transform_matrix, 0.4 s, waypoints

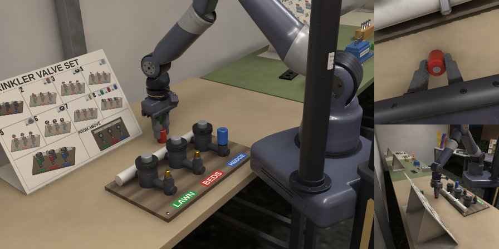R 458 301 32, 0 0 -100, -45 89 0, 29. Base. Camera -670 701 646, 82 -36 -44, -42 -91 -5
matrix: -0.893 -0.450 0.004 0.458 -0.450 0.893 0.002 0.301 -0.005 0.000 -1.000 0.032; gripper: 0.029
base: 0.000 0.000 0.000

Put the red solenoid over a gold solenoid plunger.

matrix: -0.668 -0.744 0.003 0.425 -0.744 0.668 0.003 0.300 -0.005 -0.001 -1.000 0.096; gripper: 0.021
